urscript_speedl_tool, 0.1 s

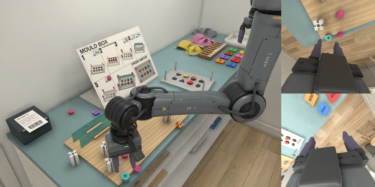R 604 457 1203, 0 100 0, 98 0 21, 94. L -46 576 451, 0 100 0, 95 0 32, 42. Base. Camera 655, 0 57 82, 100 -1 0

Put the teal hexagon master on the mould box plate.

speedl(in_tool([0.000, 0.000, 0.000, 0.00, 0.00, 0.00]), a=5) # right
rq_move(0) # right
speedl(in_tool([-0.002, -0.006, 0.101, 0.00, -0.01, 0.03]), a=5) # left
rq_move(141) # left
set_base([0.000, 0.000, 0.00])
